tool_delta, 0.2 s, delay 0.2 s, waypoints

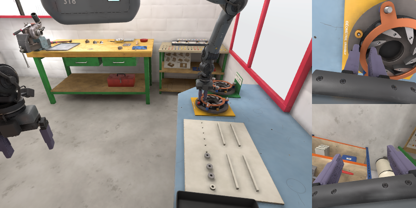R -362 354 352, 0 100 0, 95 0 30, 94. L 296 546 974, 0 100 0, 100 0 -5, 22. Base. Camera 613, -1 52 86, 100 1 0

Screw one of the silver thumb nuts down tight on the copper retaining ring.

L500499495500500500500 B500500500
